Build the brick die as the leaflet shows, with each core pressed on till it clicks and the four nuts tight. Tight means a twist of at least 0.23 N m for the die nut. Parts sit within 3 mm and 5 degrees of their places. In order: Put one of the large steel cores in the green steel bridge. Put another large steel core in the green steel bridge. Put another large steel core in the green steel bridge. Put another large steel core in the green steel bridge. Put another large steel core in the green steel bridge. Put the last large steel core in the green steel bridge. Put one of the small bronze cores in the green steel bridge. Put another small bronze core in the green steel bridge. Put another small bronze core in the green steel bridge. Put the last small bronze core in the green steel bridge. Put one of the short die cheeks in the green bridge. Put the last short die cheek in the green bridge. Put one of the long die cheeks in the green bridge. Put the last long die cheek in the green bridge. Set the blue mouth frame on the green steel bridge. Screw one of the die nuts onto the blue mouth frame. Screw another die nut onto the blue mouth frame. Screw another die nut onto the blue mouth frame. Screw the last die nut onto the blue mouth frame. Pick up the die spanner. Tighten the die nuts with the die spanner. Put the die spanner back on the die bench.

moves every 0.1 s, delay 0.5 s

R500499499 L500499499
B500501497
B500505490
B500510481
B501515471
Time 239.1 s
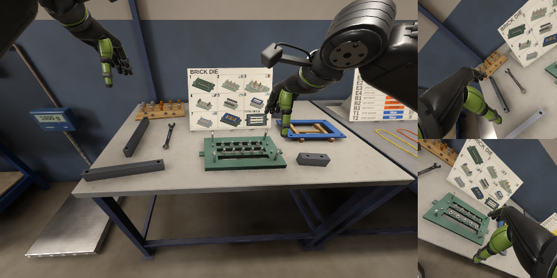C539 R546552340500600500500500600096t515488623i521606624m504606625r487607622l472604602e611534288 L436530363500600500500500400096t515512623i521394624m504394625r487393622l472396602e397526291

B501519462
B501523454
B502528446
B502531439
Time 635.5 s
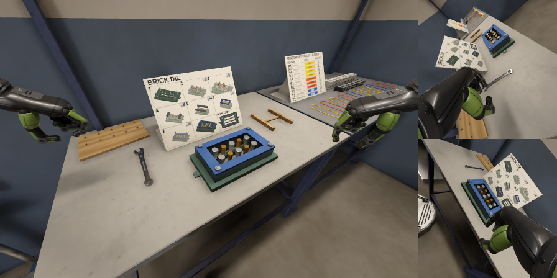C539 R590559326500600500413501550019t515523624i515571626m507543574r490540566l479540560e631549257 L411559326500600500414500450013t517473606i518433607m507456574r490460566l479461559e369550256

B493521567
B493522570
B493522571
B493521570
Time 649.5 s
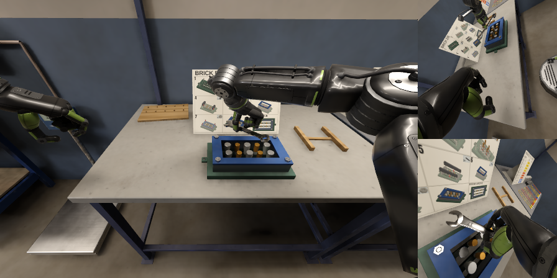C539 R533578364500600500587500550004t518533607i519559608m506545563r490543556l478542551e573523306 L411559325500600500414500450013t517473606i518433607m507456574r490460566l479461559e370550256

R495498486500505500500e494493498
R494499487500510501500e488490498
R495500489500515501500e486494500
R496501490500517501500
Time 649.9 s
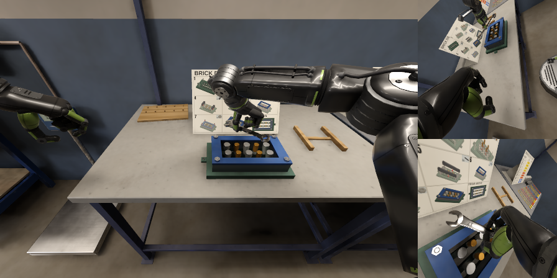C539 R532578363500600500587500550004t518533607i519559608m506545563r490543556l478542551e573523306 L411559325500600500414500450013t517473606i518433607m507456574r490460566l479461559e370550256

R497504492499518502500
R498506493499518502500e487502503
R500507494500517501500e486498501
R499507496500516501500e488502502
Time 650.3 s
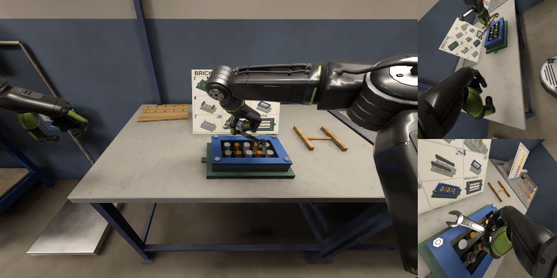C539 R529578358499600500593500537004t518533607i519559608m506545563r490543556l478542551e569520306 L411559325500600500414500450013t517473606i518433607m507456574r490460566l479461559e370550256

R500509497500513501500e492507504
R501512498500508501500e496508504
R501512498e498507503
R501510498e498506503
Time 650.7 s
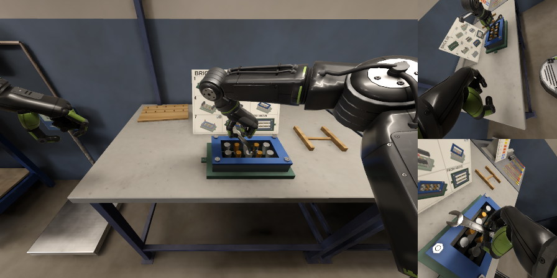C539 R528581355497600500599503511004t518533607i519559608m506545563r490543556l478542551e564521307 L411559325500600500414500450013t517473606i518433607m507456574r490460566l479461559e370550256

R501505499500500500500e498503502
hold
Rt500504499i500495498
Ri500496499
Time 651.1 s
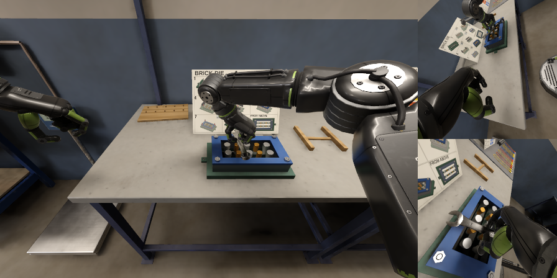C539 R527586355496600501600504497004t518533607i519559608m506545563r490543556l478542551e562524308 L411559325500600500414500450013t517473606i518433607m507456574r490460566l479461559e370550256

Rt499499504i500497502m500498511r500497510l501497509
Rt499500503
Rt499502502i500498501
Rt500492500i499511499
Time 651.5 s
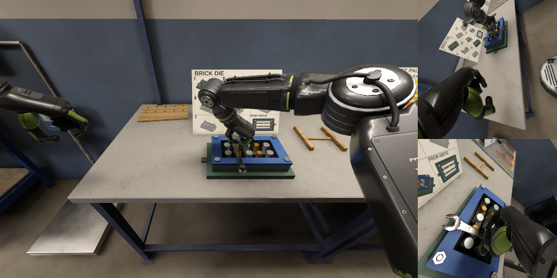C539 R527588355496600501600504497000t519540603i519554606m506545563r490543556l478542551e562525309 L411559325500600500414500450013t517473606i518433607m507456574r490460566l479461559e370550256

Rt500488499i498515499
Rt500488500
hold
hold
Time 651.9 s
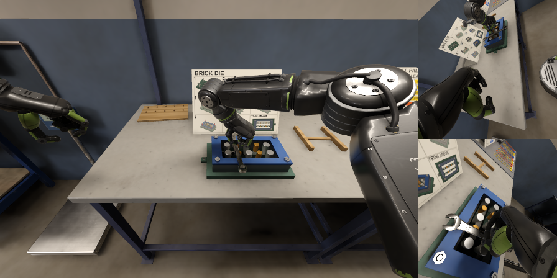C539 R527588355496600501600504497000t518540607i519552609m507543573r490540565l479539559e562525309 L411559325500600500414500450013t517473606i518433607m507456574r490460566l479461559e370550256

hold
R500500499500499499500t500499500
R496502499500496495500
R494505499500494493500
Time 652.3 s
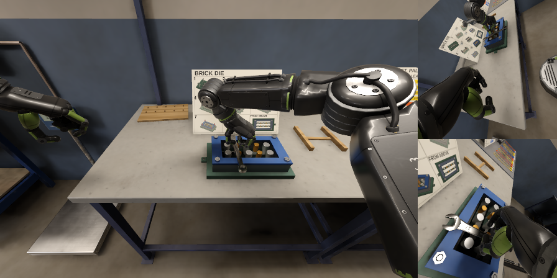C539 R527588355496600501600504497012t517528606i517567608m506543574r490540566l479539560e562525309 L411559325500600500414500450013t517473606i518433607m507456574r490460566l479461559e370550256

R496507499
R499508499500499499500
R501508499
R502507499
R501506499
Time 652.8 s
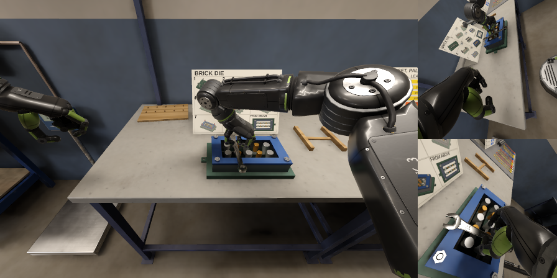C539 R526589355501600500600499501014t518526606i517567608m506543574r490540566l479539560e558525309 L411559325500600500414500450013t517473606i518433607m507456574r490460566l479461559e370550256

R501504499
hold
hold
Rt500502500i500498500
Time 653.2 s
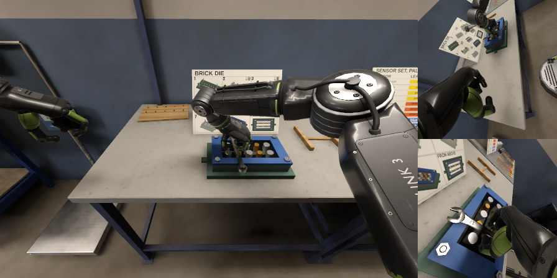C539 R526593355504600500600496503014t518526606i517567608m506543574r490540566l479539560e558527310 L411559325500600500414500450013t517473606i518433607m507456574r490460566l479461559e370550256

Rt500505500i501495500
hold
Ri501495500
Ri500495500
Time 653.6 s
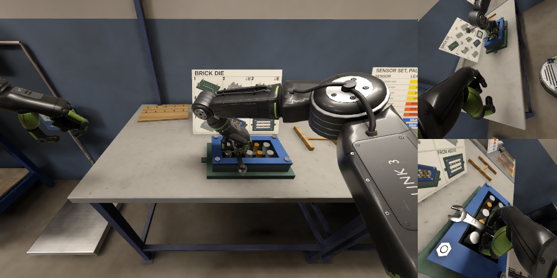C539 R526594355503600500600497503014t518526606i517567608m506543574r490540566l479539560e558528310 L411559325500600500414500450013t517473606i518433607m507456574r490460566l479461559e370550256

Rt500502500i499500500
Rt500499499i500499499
Rt500502498i501496498m500500498r500500498l500501498
Rt500505497i501492496m500500497r500500497l501500497
Rt500507497m500500497l501500497
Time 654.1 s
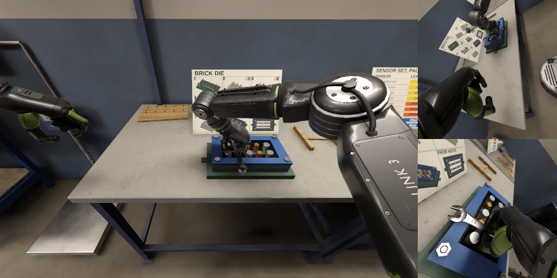C539 R526594355503600500600497503007t518531606i518562608m506543574r490540566l479539560e558528310 L411559325500600500414500450013t517473606i518433607m507456574r490460566l479461559e370550256

Rt501508498i502492497m500500497r500500497l501501497
Rt501507497m500500497r500500497l501501497
Rm500500497
Rm500500497r500501497l500500498
R501498499
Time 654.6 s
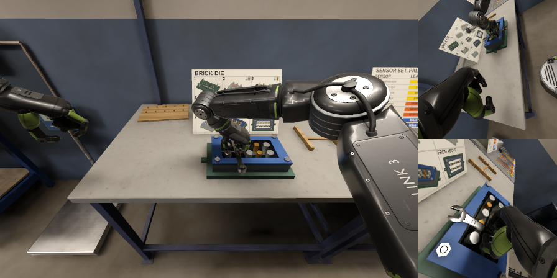C539 R526594355503600500600497503005t518532606i518560607m507543571r490540564l479539558e558528310 L411559325500600500414500450013t517473606i518433607m507456574r490460566l479461559e370550256

R501497499m500500497r500501497l500500498
R501494499
R501492499
R501487499t500506497i501491495m500501498r500501498l500501499
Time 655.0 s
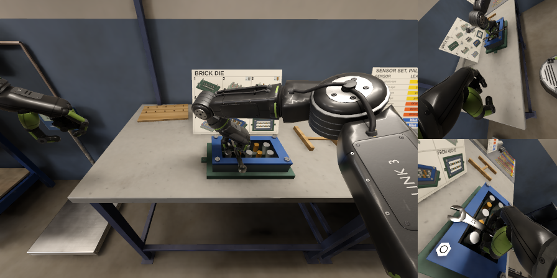C539 R526594355504600500600496503004t518533606i519560608m507543568r490540560l479540554e558528310 L411559325500600500414500450013t517473606i518433607m507456574r490460566l479461559e370550256

R501482499
R507478501500495500500t500507497i501490495r500501499l500501499
R515478503500489499500m500501499r500501499l500501499
R523482504500484499500e523484491
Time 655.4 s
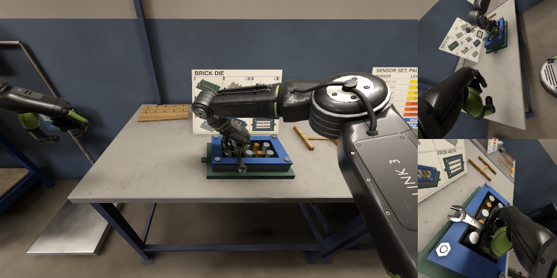C539 R526593355504600500600496503004t518533606i519560608m507543565r490541557l479540552e558527310 L411559325500600500414500450013t517473606i518433607m507456574r490460566l479461559e370550256

R529488506500481500500e530486489
R532493507500481500500i501490494e533491489
R532496507500482499500
R532497507500482499500
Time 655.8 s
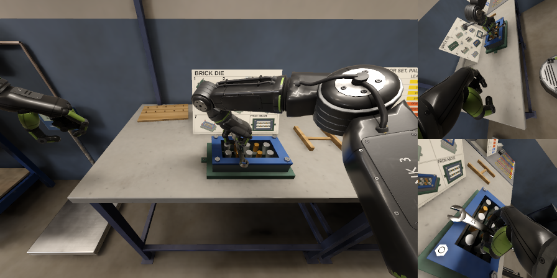C539 R528586355504600500600496508004t518533606i519560608m507544563r490542556l478541551e561523308 L411559325500600500414500450013t517473606i518433607m507456574r490460566l479461559e370550256

R532498507500481499500
R532498507500481500500
R532499507500481500500e533502484
R532499507500481499500e532503483
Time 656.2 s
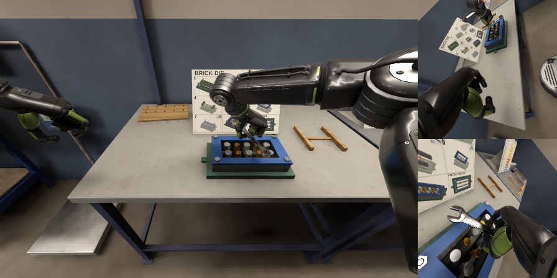C539 R540581359504600501593496535005t518533606i518560608m507545562r490543556l478542551e576518303 L411559325500600500414500450013t517473606i518433607m507456574r490460566l479461559e370550256

R532498507500481499500e532506482
R532498508500481500500e531508481
R532499508500482500500e530510480
R532498507500481500500e528511480
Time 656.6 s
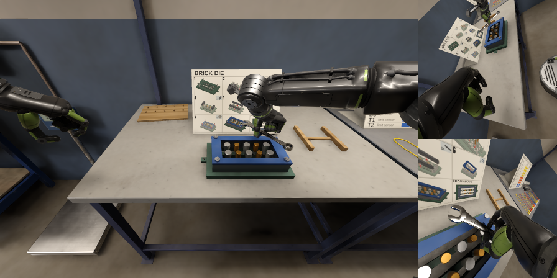C539 R554581362505600502579495561005t518533606i518560608m507545562r490543556l478542551e591519296 L411559325500600500414500450013t517473606i518433607m507456574r490460566l479461559e370550256

R532498507500481499500e526512480
R532499507501481499500e524513481
R532500507500481500500
R532501507500482500500
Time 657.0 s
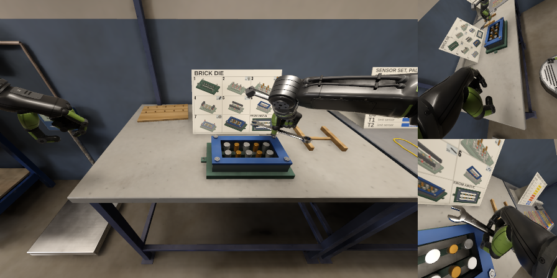C539 R567581366506600502558495581005t518533606i518560608m507545562r490543556l478542551e605522288 L411559325500600500414500450013t517473606i518433607m507456574r490460566l479461559e370550256

R530503507500482499500
R526507506500484499500
R521512505501488500500
R512514502501493500500
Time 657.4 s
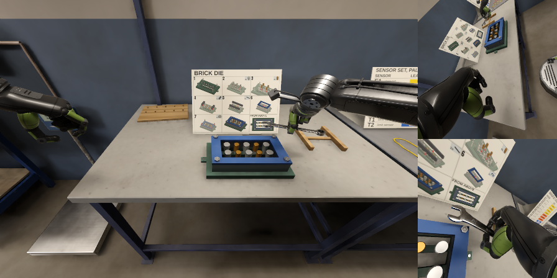C539 R581581370506600503532495594005t518533606i518560608m507545562r490543556l478542551e615528280 L411559325500600500414500450013t517473606i518433607m507456574r490460566l479461559e370550256

R504513500500497500500
R501508499
R500502499
hold
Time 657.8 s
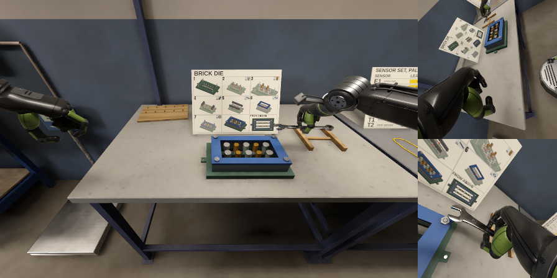C539 R594585373506600504508496600005t518533606i518560608m507545562r490543556l478542551e620534276 L410559325500600500414500450013t517473606i518433607m507456574r490460566l479461559e369550256

hold
hold
hold
R499498499
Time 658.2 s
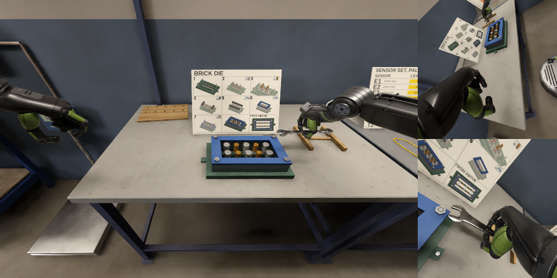C539 R596590374506600504503495600005t518533606i518560608m507545562r490543556l478542551e621536276 L410559325500600500414500450013t517473606i518433607m507456574r490460566l479461559e369550256

hold
hold
R499499494501506500500e500495498
R499501488501512500500
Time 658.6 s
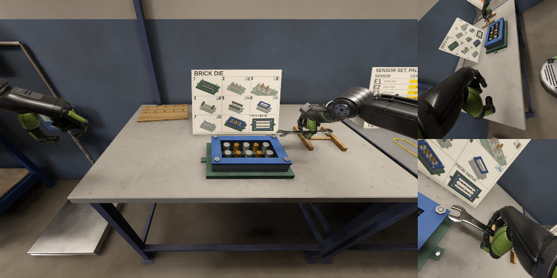C539 R596590374506600504504495600005t518533606i518560608m507545562r490543556l478542551e621536276 L410559325500600500414500450013t517473606i518433607m507456574r490460566l479461559e369550256

R499502485500514501500
R499502485500514501500
R499501486500514500500e502504498
R499501487500513500500e502506499
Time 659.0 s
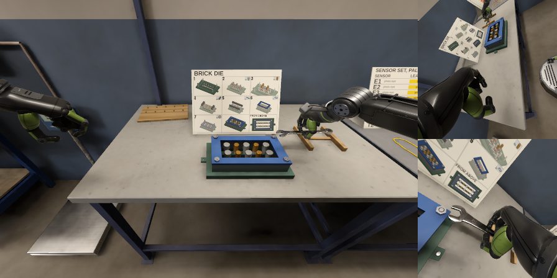C539 R595590373506600505505495600005t518533606i518560608m507545562r490543556l478542551e621535276 L410559325500600500414500450013t517473606i518433607m507456574r490460566l479461559e369550256

R498503491499508500500
R496502497
R495501499
R495499499
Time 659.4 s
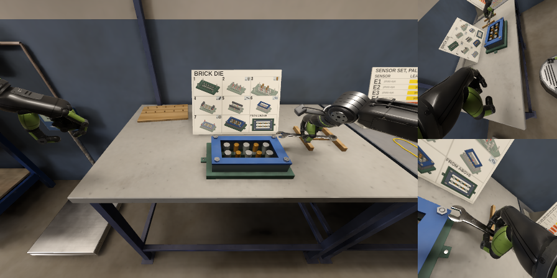C539 R595591368506600504526494597005t518533606i518560608m507545562r490543556l478542551e622536274 L410559325500600500414500450013t517473606i518433607m507456574r490460566l479461559e369550256

R495499499
R495499499
R497498500
R499498500
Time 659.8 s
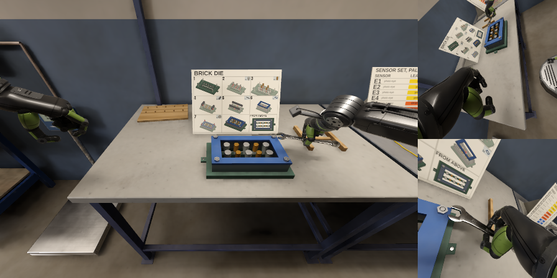C539 R593592365506600503535495594005t518533606i518560608m507545562r490543556l478542551e622536275 L411559325500600500414500450013t517473606i518433607m507456574r490460566l479461559e369550256

hold
hold
hold
R498499499
